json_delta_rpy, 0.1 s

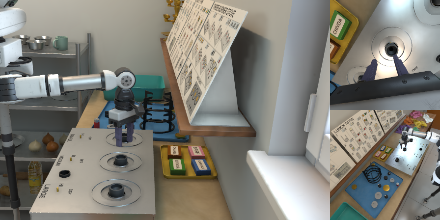R 698 -288 137, 1 -2 -100, -60 -80 1, 46. Base. Camera 767 -1458 667, 5 94 -33, 100 -4 5

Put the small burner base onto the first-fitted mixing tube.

{"arm": {"position": {"x": -4.5, "y": 23.1, "z": -0.4}, "rotation": {"roll": 0.0, "pitch": 0.4, "yaw": 1.9}}}
